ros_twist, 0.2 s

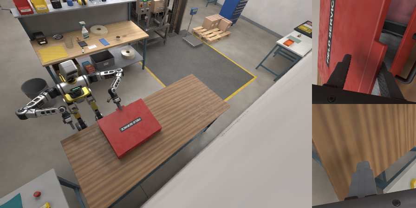R 458 -198 146, 64 -1 -76, 76 -1 64, 0. L 524 278 177, 72 0 -69, -69 0 -72, 44. Base. Camera 1347 -109 1512, -39 45 -80, 62 77 13

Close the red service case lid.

right_twist: {linear: {x: 0.000, y: 0.000, z: 0.000}, angular: {x: 0.00, y: 0.00, z: 0.00}}
right_gripper: {position: 0.000}
left_twist: {linear: {x: -0.012, y: -0.002, z: -0.073}, angular: {x: 0.00, y: 0.00, z: 0.00}}
left_gripper: {position: 0.044}
cmd_vel: {linear: {x: 0.000, y: 0.000}, angular: {z: 0.00}}
